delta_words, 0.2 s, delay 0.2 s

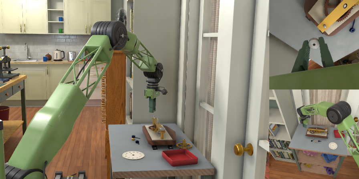R 106 414 1707, 0 100 0, -42 0 -91, 25. Base. Camera 526, 0 16 99, 100 -1 0

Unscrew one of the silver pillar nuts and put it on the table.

R left 1 down 9 away 11 cw 17 close 14 B500500500
